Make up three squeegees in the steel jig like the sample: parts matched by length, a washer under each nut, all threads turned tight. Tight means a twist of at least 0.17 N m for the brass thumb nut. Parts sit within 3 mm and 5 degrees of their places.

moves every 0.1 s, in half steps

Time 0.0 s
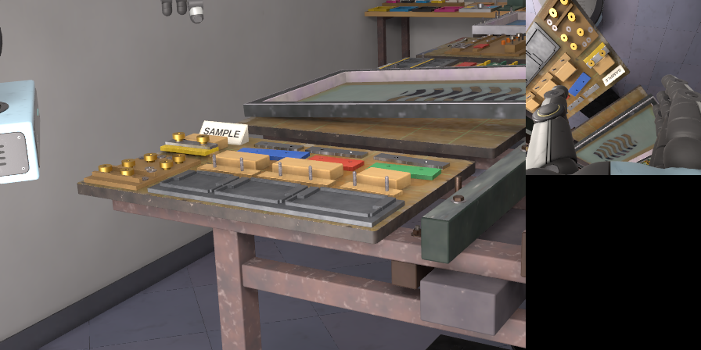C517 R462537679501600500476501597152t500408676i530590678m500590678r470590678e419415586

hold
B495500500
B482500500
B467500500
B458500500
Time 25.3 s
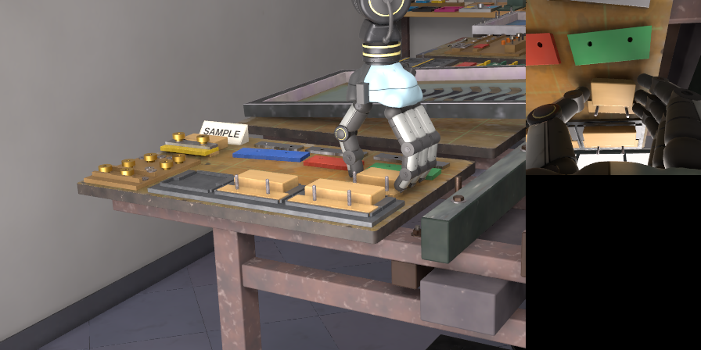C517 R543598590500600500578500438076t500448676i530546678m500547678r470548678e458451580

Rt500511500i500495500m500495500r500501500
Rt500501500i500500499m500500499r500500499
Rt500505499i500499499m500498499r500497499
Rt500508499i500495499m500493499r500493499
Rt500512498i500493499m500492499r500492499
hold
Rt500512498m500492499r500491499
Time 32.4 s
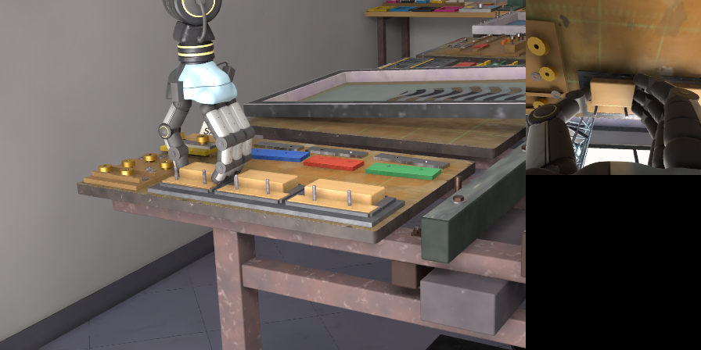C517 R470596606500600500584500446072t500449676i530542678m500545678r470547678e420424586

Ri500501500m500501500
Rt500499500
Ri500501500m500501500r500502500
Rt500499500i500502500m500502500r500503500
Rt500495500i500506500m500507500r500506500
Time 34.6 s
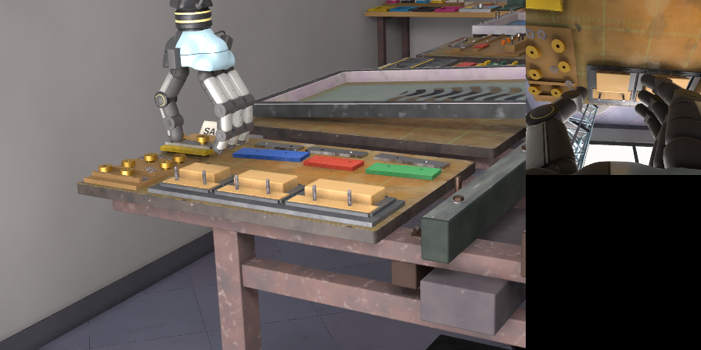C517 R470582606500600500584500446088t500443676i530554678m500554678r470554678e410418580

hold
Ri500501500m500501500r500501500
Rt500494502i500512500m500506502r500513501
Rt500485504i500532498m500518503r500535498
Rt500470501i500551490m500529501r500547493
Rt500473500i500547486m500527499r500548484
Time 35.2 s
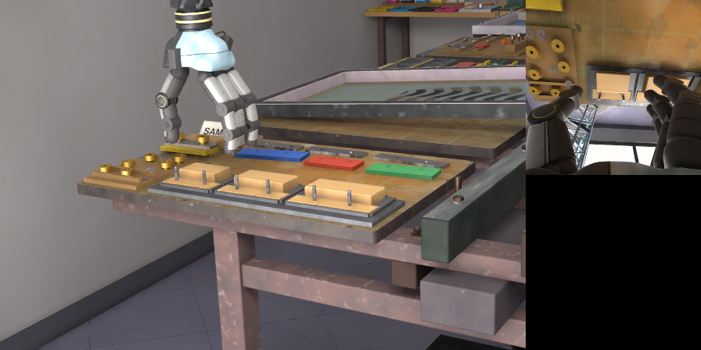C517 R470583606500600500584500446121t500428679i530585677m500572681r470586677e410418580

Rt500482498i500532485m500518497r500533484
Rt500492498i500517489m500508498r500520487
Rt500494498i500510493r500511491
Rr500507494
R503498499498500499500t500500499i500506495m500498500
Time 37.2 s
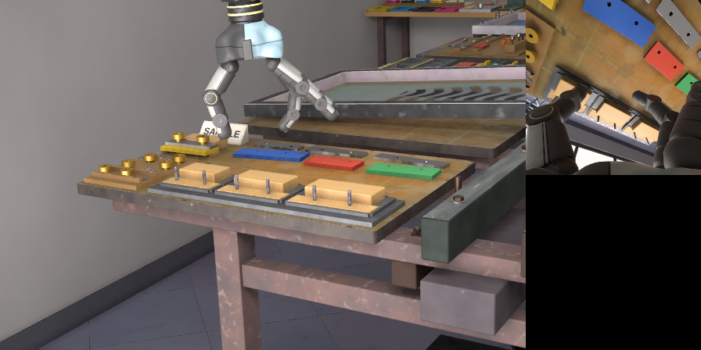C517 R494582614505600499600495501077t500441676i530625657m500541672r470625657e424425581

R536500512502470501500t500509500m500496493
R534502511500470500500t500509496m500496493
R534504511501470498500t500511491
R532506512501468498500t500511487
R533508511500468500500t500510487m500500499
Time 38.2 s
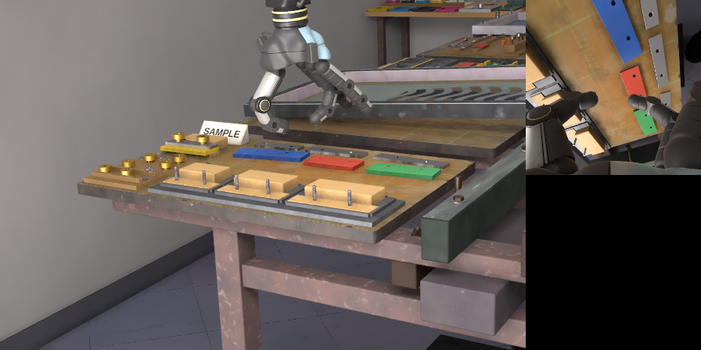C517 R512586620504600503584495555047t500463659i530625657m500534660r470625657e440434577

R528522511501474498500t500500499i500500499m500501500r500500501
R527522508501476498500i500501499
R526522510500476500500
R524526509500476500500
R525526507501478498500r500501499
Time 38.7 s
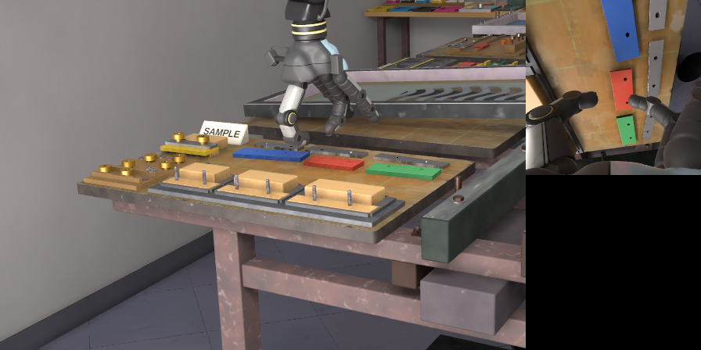C517 R519592623503600503568496573047t500463658i530625656m500534660r470624658e449441577

R523524506503480499500
R523524508502484501500
R523524508500486500500
R521520507501488498500
hold
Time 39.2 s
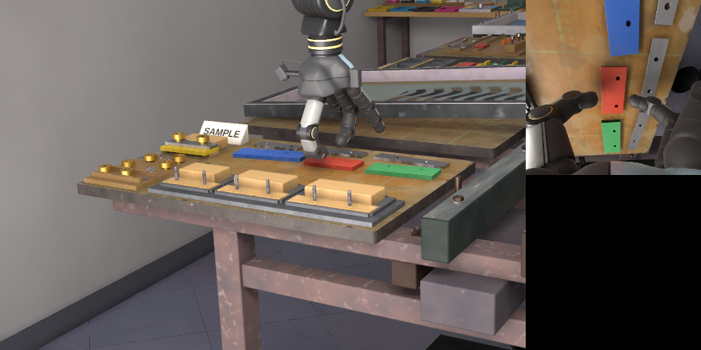C517 R525599625502600504556495583048t500463658i530625657m500534660r470624657e456448576

R503502499500498500500
hold
hold
hold
R500500500
hold
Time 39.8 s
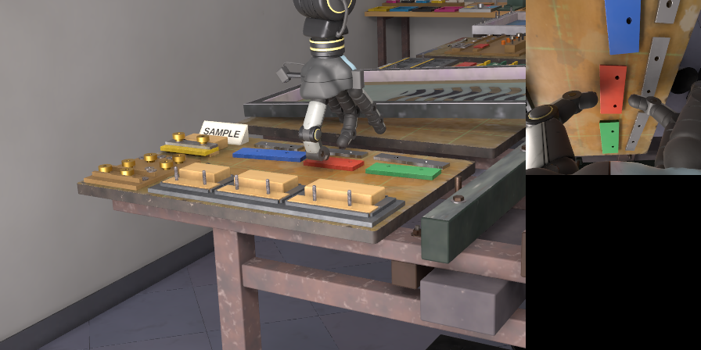C517 R526599625502600504555495583048t500463658i530625657m500534660r470624657e457448576

hold
hold
hold
R500504500
R498510499
R498512499
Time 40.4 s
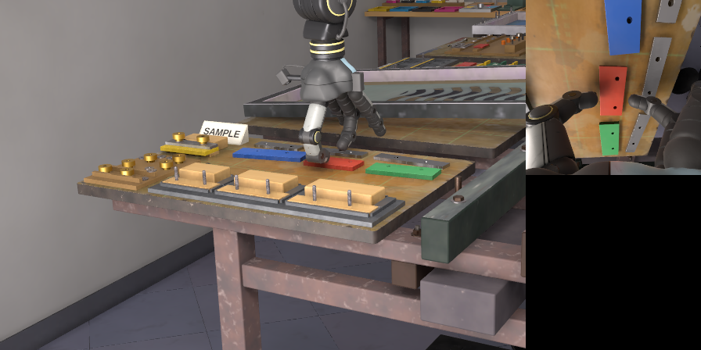C517 R525600625502600504556495583048t500463658i530625657m500534660r470624657e457449576

R500512500
R500510500
R501510498
R501510498
R500512500
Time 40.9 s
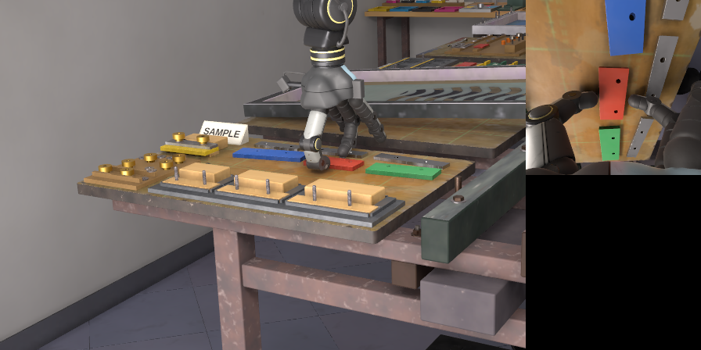C517 R526603625502600504556495583048t500463658i530625657m500534660r470624657e458451577

R500512500
R500500500
hold
hold
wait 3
Rt500500501
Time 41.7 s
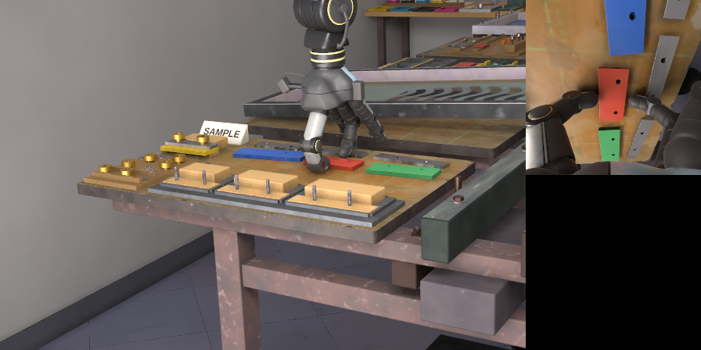C517 R526604625502600504556495583048t500463658i530625657m500534660r470624657e459451577

Rt500503500m500496500
Rt500507500m500493500
Rt500510500m500490500
Rt500506500m500495500
Rt500501500m500499500
Rt500501499i500496503m500495498r500496504
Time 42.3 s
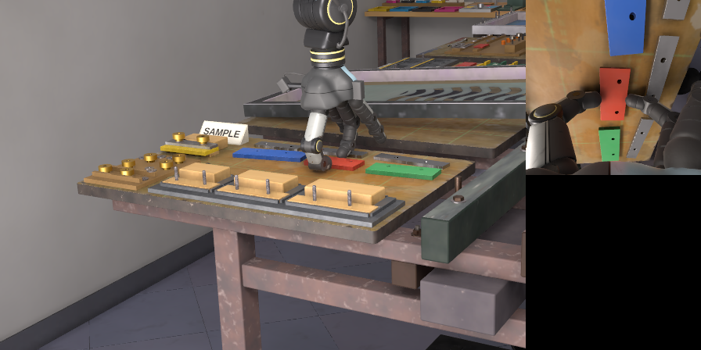C517 R526603625502600504556495583038t500469659i530625657m500530661r470624657e458451577

Rt500502498i500493506m500494497r500493506
Rt500503498i500493506r500493506
Ri500492506r500492506
Ri500492506r500492506
Ri500492506m500495499r500492506
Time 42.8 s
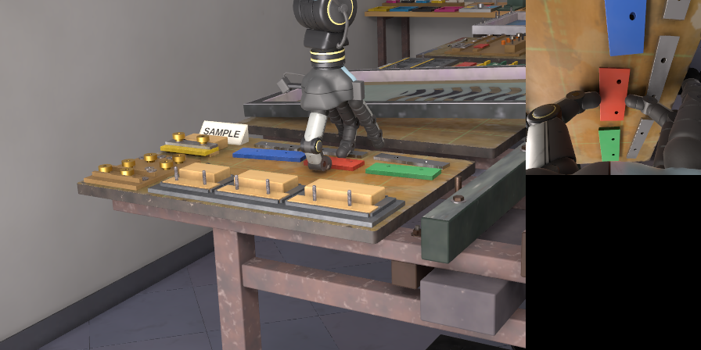C517 R526604625502600504556495583037t500468658i530614665m500529659r470615665e458451577

Ri500492505r500492505
Ri500493505r500493504
R498494499
R496484498t500503499i500495503r500493504
R493470497i500498501r500493504
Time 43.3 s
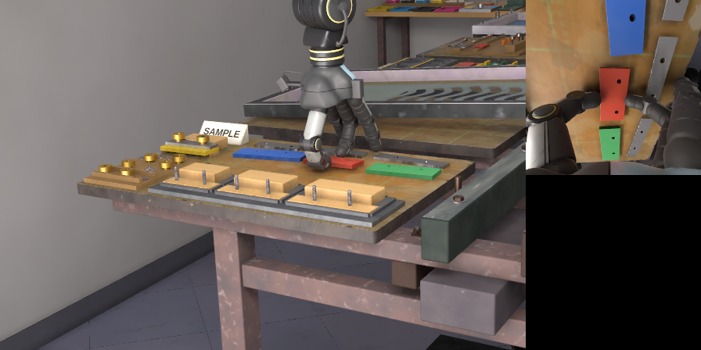C517 R525602625503600504556495583036t500469657i530606672m500528660r470605671e458450577

R487454494
R473450488t500503499i500499500m500495498
R455456479
R431470468500500500500
R412484457t500504499i500497502
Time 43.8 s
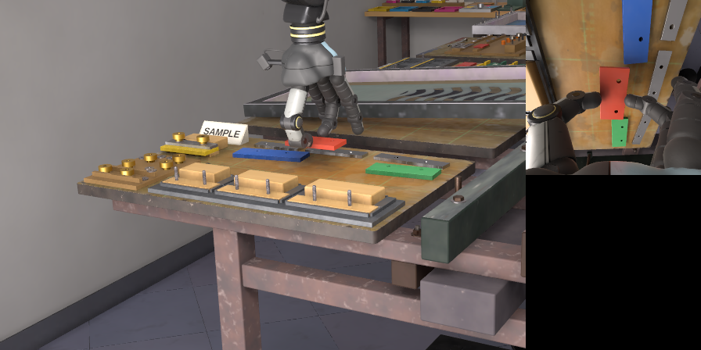C517 R515592621503600505555494583036t500469658i530603672m500528660r470600674e448439572

R399494452
R395498450
R395500452
R395498452
R397498451i500501499
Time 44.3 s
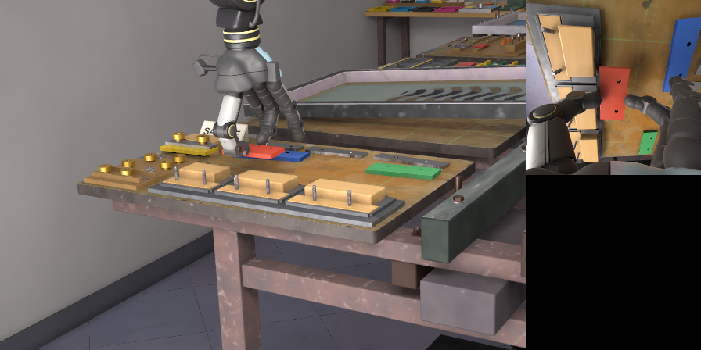C517 R488591608503600505555494583035t500469658i530600674m500528660r470600674e433426567

R401500452
R411500459
R425500466i500499500
R445502475
R462506483
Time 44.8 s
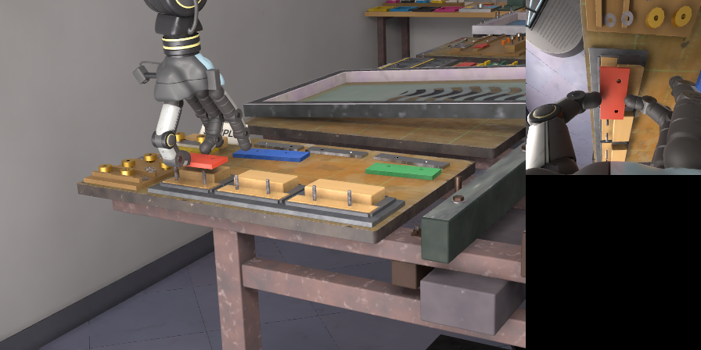C517 R466591598503600505555494583035t500469658i530600674m500528660r470600674e421419563

R478506490
hold
hold
hold
hold
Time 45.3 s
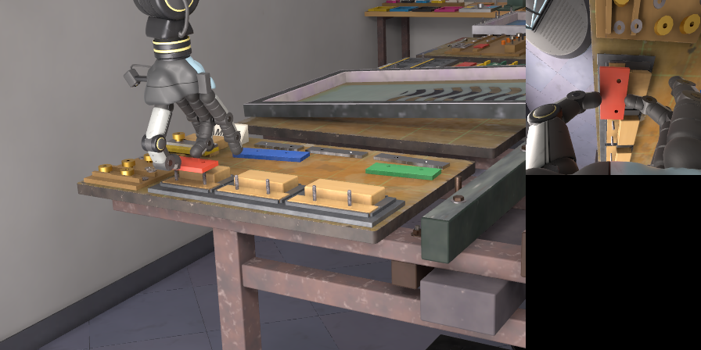C517 R463592597503600505555495583035t500469658i530600674m500528660r470600674e421419563

hold
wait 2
R500500500497500501500
R498502499497500503500
R500504500497500503500
R501504498
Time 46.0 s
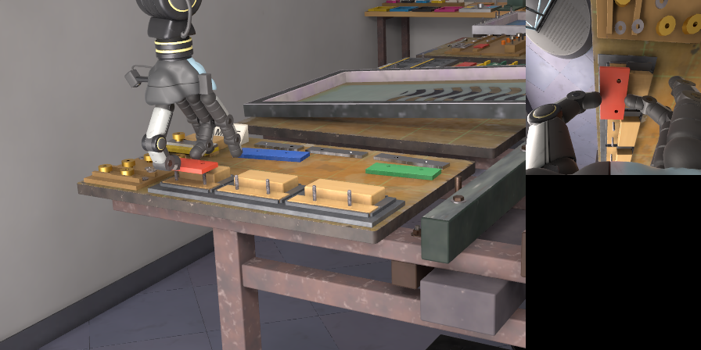C517 R463592597501600502555497583035t500469658i530600674m500528660r470600674e421419564

R501508498
R498510499
R500512500
R500510500
R500510500
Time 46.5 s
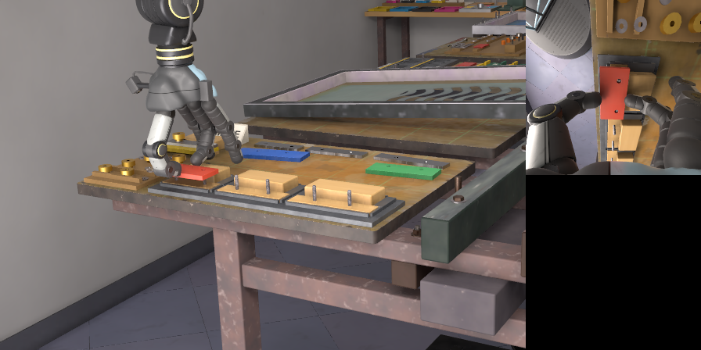C517 R463595597501600502556497583035t500469658i530600674m500528660r470600674e424421566

R500510500
R500508500
hold
hold
hold
Rt500502500m500497499
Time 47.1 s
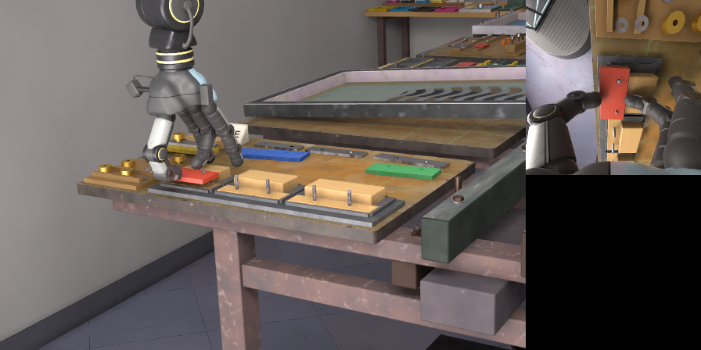C517 R463596597501600502556497583035t500469658i530600674m500528660r470600674e425422567

Rt500501500m500499500
Rt500499500m500501500
hold
Rt500498500m500502500
Rt500496500i500511494m500505500r500511494
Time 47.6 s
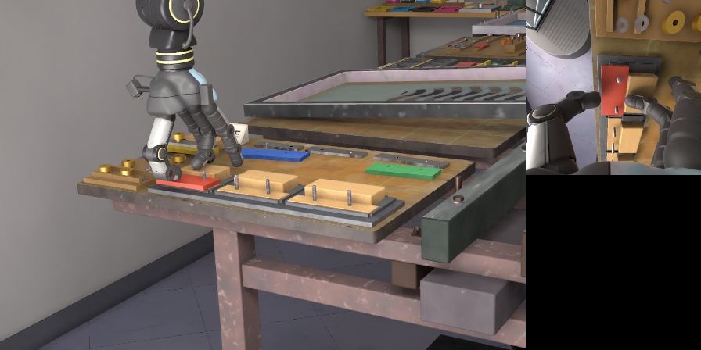C517 R463596597501600502556497583038t500468658i530600674m500529660r470600674e425422567

Rt500495500i500518489m500505500r500516490
Ri500519488r500516489
Ri500514490m500502500r500513490
Ri500508493r500510492
Ri500504496
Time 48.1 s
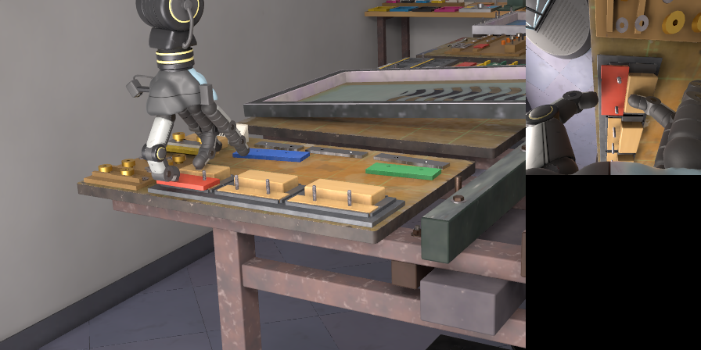C517 R463596597501600502556497583047t500464658i530621660m500534660r470622659e425422567

Ri500503497
R500494500i500503497r500502498
R501484503503500497500i500503497r500501499
R509480515504500495500i500503497
R524486535i500503497
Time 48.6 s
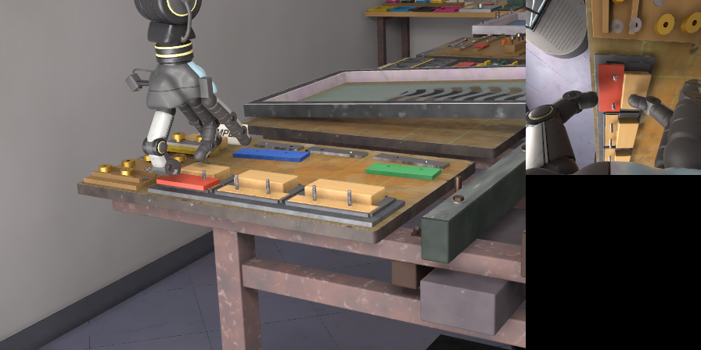C517 R464593599503600504555495583047t500464658i530619662m500534660r470624657e423420565

R543494559500496500500i500503497
R557498581499494502500
R565498594500492500500i500507494
R571500600501492498500
R572502603503490499500i500508493
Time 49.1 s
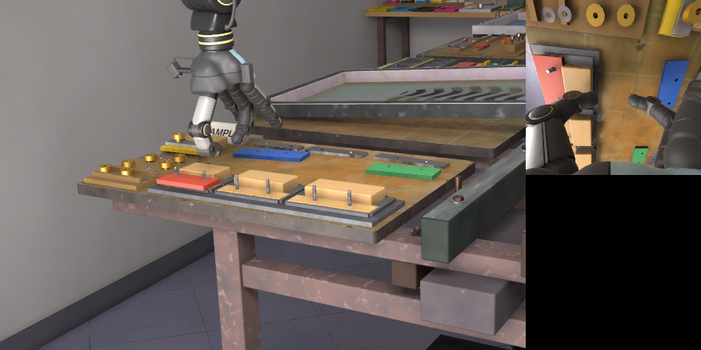C517 R481593622502600504550495586047t500464658i530623658m500534660r470624657e431427574

R572504603502490501500i500503497
R566510596501492498500
R558520584501494498500
R545524565
R532524541503496499500
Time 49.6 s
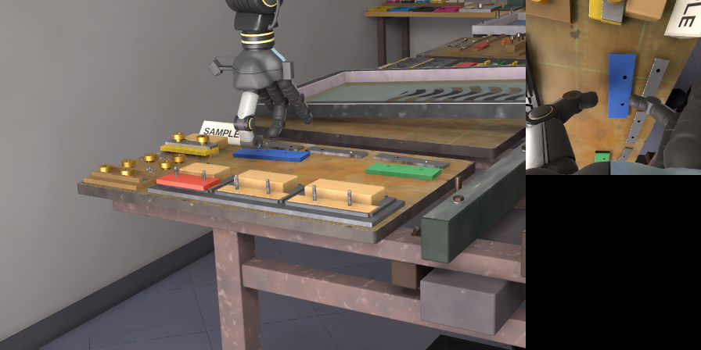C517 R497597644502600504545496589047t500464658i530625657m500534660r470624657e443439586

R516518523
R505508509
hold
hold
hold
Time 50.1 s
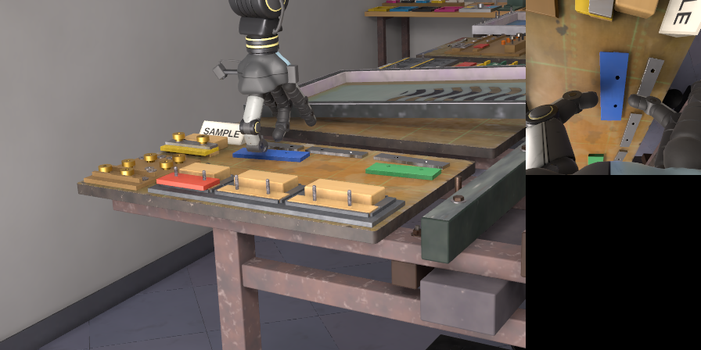C517 R498599646502600505544495590047t500464658i530625657m500534660r470624657e445442588

R500500500
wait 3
R500504500
R500510500
R500512500
R501512498
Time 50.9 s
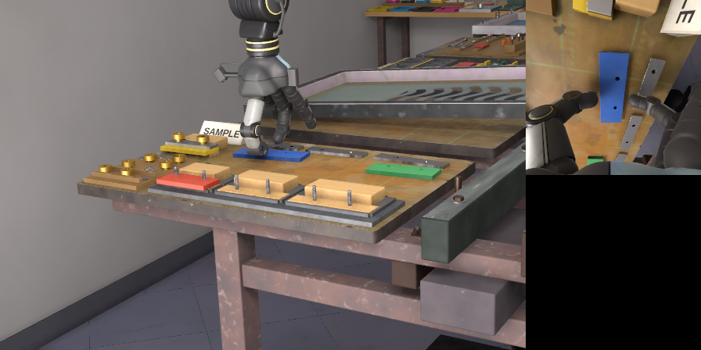C517 R498600646502600505544495590047t500464658i530625657m500534660r470624657e446443588

R501510498
R500512500
R500512500
R500510500
R500510500
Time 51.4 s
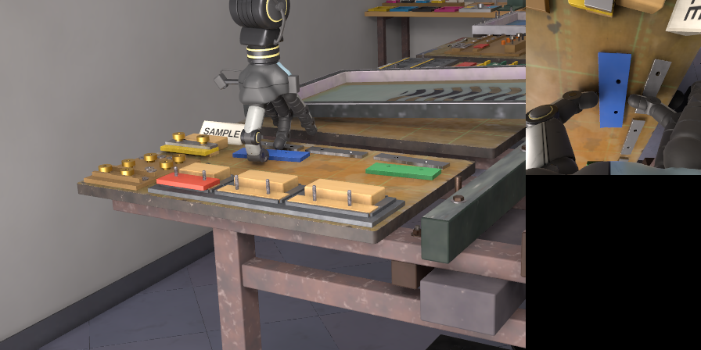C517 R498604646502600505544495590047t500464658i530625657m500534660r470624657e447445590

R500508500
R500498500
hold
hold
hold
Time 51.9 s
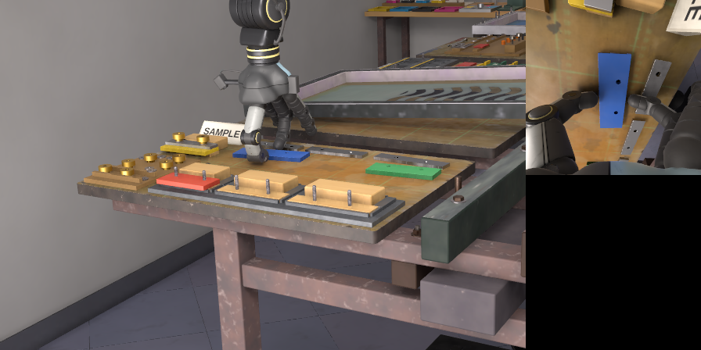C517 R498604646502600505544495590047t500463658i530625657m500534660r470624657e447445590

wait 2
Rt500503500m500497500
Rt500506500m500493500
Rt500509500m500490500
Rt500507500m500495500
Rt500501499m500499499
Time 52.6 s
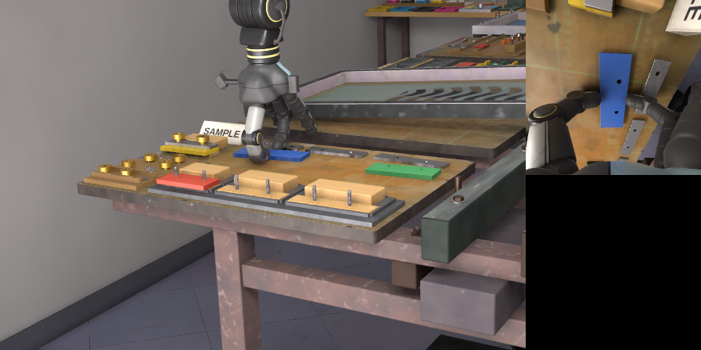C517 R498603646502600505544495590037t500469659i530625657m500529661r470624657e447444589

Rt500502498i500496503m500495497r500497503
Ri500493506m500494497r500493506
Rt500503499i500493506m500494498r500493506
Ri500492506r500492506
Ri500492506r500492506
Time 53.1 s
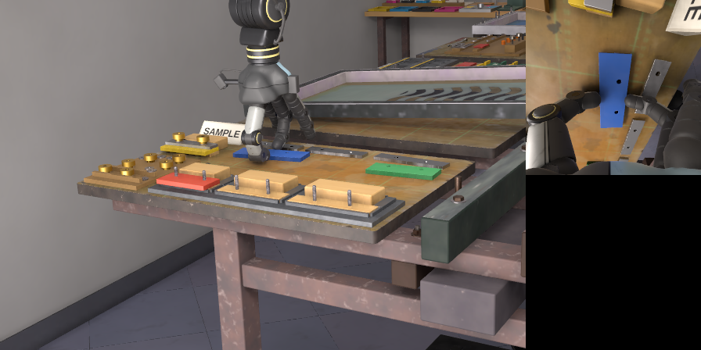C517 R498603646502600505544495590036t500468658i530616664m500528659r470616664e447444589

Ri500492506r500492506
R501496498i500492505r500492505
R502488496t500504499i500492505r500494504
R501474494
R502458490i500493504r500495503
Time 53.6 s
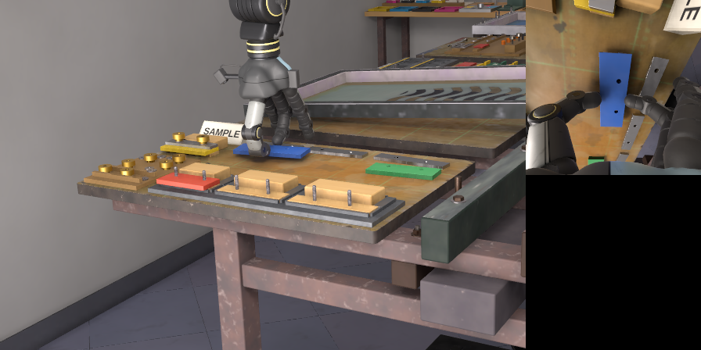C517 R498600645502600505544495590036t500469658i530605671m500528660r470607671e446443588

R506452478
R509456460498502499500
R516466437500504500500
R523478416500504500500
R527492398499504502500
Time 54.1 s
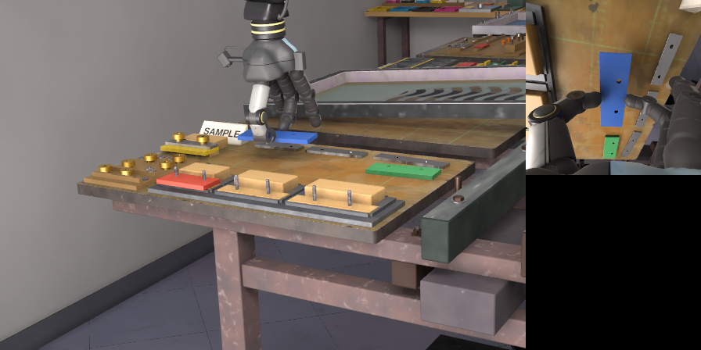C517 R502591629503600505546495589036t500469658i530600674m500528660r470603673e442435578

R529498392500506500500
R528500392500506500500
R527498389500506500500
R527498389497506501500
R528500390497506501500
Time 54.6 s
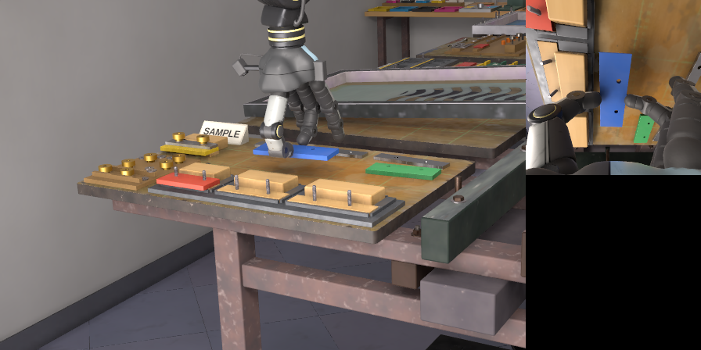C517 R509591600503600504551495586036t500469658i530600674m500528660r470603673e443432562

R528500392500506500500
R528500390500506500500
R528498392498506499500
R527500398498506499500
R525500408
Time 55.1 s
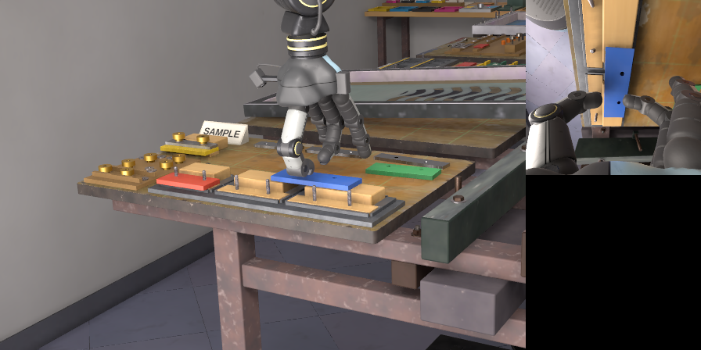C517 R516591571503600504555495583030t500471657i530600674m500524659r470603673e444432547

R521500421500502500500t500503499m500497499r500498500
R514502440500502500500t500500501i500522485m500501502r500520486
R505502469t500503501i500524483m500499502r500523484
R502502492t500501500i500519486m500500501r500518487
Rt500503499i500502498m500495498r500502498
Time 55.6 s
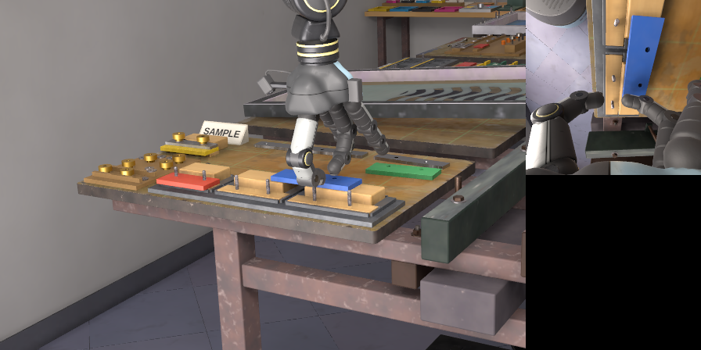C517 R518591561503600504556495583026t500473658i530622659m500523660r470623659e445433540

R498498504500500500500t500498500i500503497m500503500r500502498
R495494515t500494500i500503498m500507500r500504496
R492492532t500491500m500512501r500505496
R486496555t500491501r500505496
R483500565500502500500
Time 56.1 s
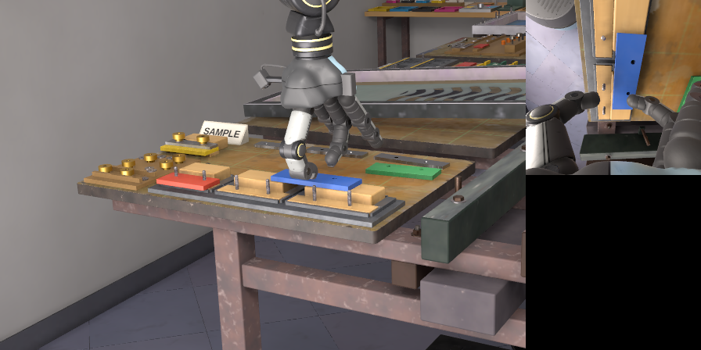C517 R516590569503600504556495583044t500465658i530625657m500533660r470624658e444432543

R488506556t500497500
R491510538m500501500
R496508518
R499502506500500500500
hold
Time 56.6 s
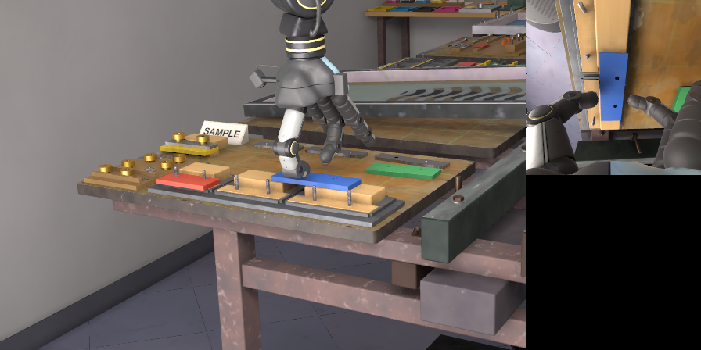C517 R515591576503600504557495582047t500464658i530625657m500534660r470623658e445432549

hold
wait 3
R500508500
R500518500
R500522500
R500520500
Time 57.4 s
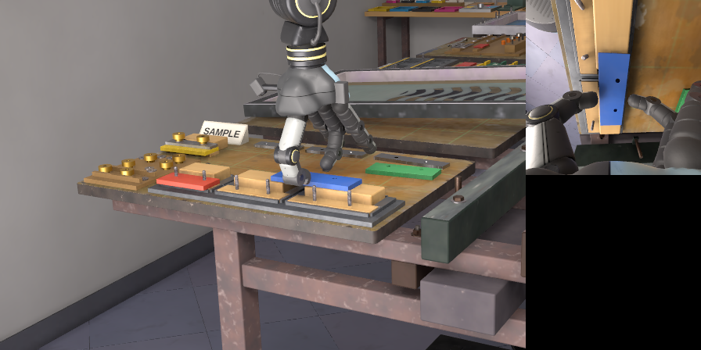C517 R515595576503600504557495582047t500464658i530625657m500534660r470623658e447434549

R498512499
hold
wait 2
Rt500503500m500497500
Rt500506500m500493500
Rt500509500m500490500
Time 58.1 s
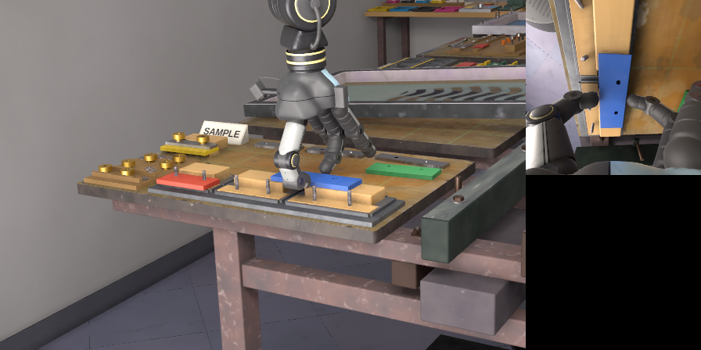C517 R515596576503600504557495582042t500466658i530625657m500531660r470623658e448435549

Rt500506500m500495500
Rt500501499m500499499r500501499
Rt500502498i500497502m500496497r500499501
Ri500493506m500494497r500495504
Rt500503499i500493506r500492506
Ri500492506m500495499r500492506
